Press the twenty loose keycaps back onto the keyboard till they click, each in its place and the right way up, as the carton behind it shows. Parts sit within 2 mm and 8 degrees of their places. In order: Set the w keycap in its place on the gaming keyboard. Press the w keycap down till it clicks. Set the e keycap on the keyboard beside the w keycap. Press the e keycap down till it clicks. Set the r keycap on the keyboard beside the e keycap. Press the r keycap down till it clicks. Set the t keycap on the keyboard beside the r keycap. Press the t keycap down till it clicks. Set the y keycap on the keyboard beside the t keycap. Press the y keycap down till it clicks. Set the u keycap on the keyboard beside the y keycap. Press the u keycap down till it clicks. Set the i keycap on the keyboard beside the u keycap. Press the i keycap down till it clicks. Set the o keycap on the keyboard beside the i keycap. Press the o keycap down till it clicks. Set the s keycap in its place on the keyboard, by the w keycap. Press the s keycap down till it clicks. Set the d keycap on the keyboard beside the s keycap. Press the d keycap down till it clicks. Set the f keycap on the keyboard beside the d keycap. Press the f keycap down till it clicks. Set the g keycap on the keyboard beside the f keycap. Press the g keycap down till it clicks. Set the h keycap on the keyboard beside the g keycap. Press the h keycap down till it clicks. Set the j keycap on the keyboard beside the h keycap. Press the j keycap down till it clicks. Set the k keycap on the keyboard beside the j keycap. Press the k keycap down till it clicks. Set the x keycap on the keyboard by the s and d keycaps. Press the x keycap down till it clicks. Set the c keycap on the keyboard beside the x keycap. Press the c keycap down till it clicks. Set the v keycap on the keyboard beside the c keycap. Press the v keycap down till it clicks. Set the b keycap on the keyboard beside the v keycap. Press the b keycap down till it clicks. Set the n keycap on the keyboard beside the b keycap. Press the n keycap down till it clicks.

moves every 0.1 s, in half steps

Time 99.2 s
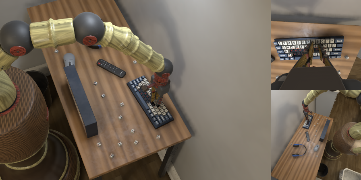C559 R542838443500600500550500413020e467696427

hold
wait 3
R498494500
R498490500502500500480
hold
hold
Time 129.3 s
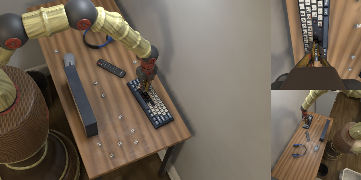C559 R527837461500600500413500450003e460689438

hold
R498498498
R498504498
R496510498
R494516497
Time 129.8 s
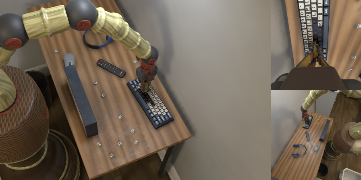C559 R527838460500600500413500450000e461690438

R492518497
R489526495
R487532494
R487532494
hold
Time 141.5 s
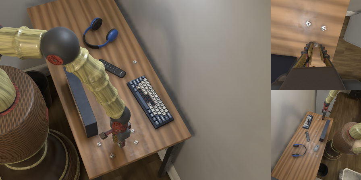C559 R498841388501600501555500417024e452678394

R500498504
hold
hold
hold
R496504500
R496512500
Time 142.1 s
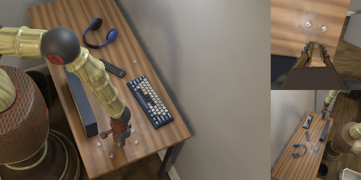C559 R498841388501600501555500417024e452678394

R498514500500502500500
R500508500500502500490
R498502500
hold
hold
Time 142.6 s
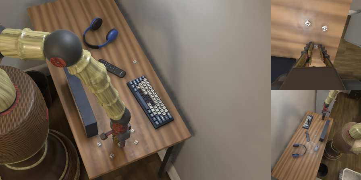C559 R498844388501600501555500416022e453680394

hold
hold
R500496502
R500488504500498500500
R503476510500492500500
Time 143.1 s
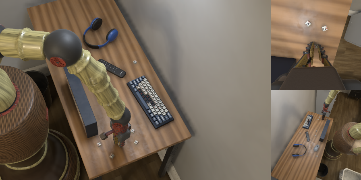C559 R498843388501600501555500416015e453680394

R516456534500478500500
R529444560500460500500
R545454590500440500500
R553476611500428500500
R560490620500420500500
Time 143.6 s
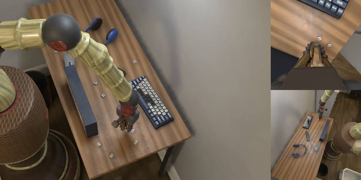C559 R508834406500600501584500446015e453675406

R562496620500418500500
R562496620502418500500
R560498620502420498500
R560496616502420498500
R557496610502424498500
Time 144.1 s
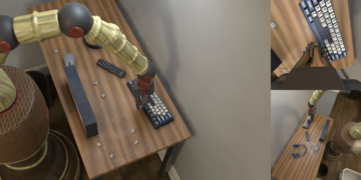C559 R524833438499600500599501517015e459683425

R546498588502440498500
R531500562502458498500
R514502530502478498500
R505502509502492498500
hold
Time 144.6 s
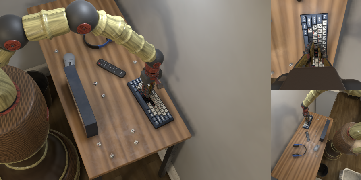C559 R531834453500600500587500549015e462689433

hold
hold
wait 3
R499496496
hold
hold
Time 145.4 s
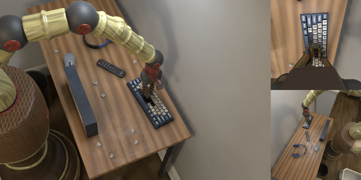C559 R532835453500600500587500549015e462689433

hold
R498502498500498500500
R499508496
R499510496
R498508498
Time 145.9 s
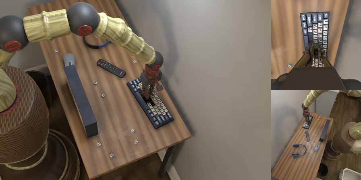C559 R532837452500600500587500550015e462690433

R498506498
R498502498500498498505
hold
R498496500500500500500
hold
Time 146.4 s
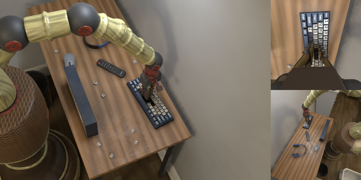C559 R532838452500600500586500550020e462691433

hold
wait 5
R498494498
R498492498502500500480
R498492498
hold
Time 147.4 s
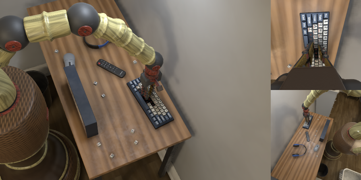C559 R532837452500600501587500550020e462691432

hold
hold
hold
hold
hold
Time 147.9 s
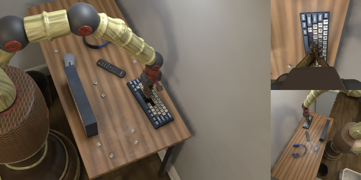C559 R532837452500600501586500550000e462691432

hold
R496502498
R496510498
R494518497
R492518497
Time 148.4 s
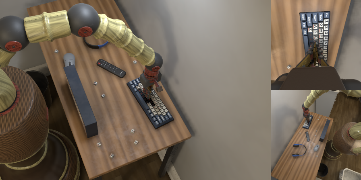C559 R531838452500600501586499550000e463692433

R488524497
R487532494
hold
hold
R492518497498500502500
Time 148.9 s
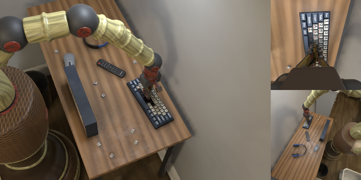C559 R531838452501600501586498550000e463692433

R496506498
R498496498
R498488498
R498482500
R495478505500500500524
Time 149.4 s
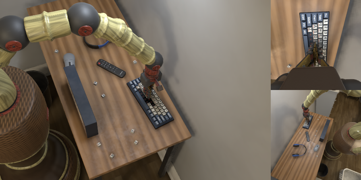C559 R532837453500600500586499550000e462691433

R489482523
R484488546500498500500
R477494574500496500500
R472496597500496500500
R468496609500496500500
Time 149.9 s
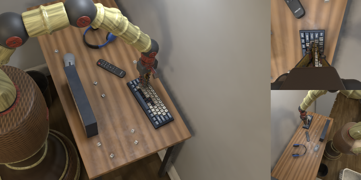C559 R526835471500600500585500552010e459690441

R466496613502494500500
R464498612502494500500
R464498612502494500500
R468496609
R472500597502496500500
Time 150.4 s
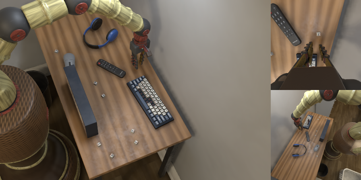C559 R518835501500600500583500556024e454693458

R477514572502496500500
R484522546
R491522521
R497514506
R498504498
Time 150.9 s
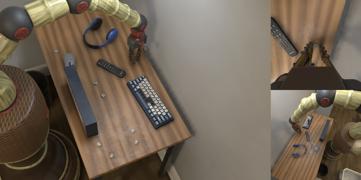C559 R515841510500600500582500558024e452699465

hold
R498496498
hold
R498498498
R498504498
R498512498
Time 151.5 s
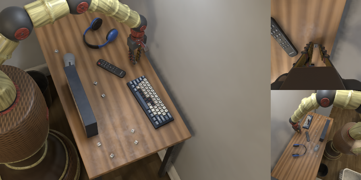C559 R515841510500600501582500558024e453699465

R500512498
R498508498500500500490
R498502498
hold
hold
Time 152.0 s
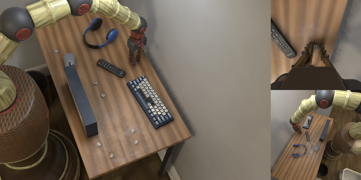C559 R515844510500600501582500558019e453702465

hold
hold
R498494498
R499486496
R499476494500506498500
R502458484500522498500
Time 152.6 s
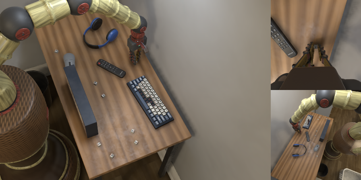C559 R516842509500600501583499556015e453700465

R506446470500540500500
R513450457500562500500
R515470445500578500500
R515488441500586502500
R516494439500588502500
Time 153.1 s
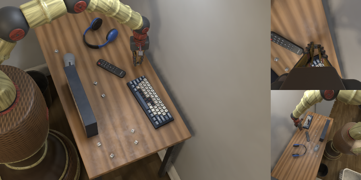C559 R519833498501600501600499502015e453692458

R516498439500590500500
R516496439500590500500
R514494439500590500500
R516494439498590500500
R516496439498588500500
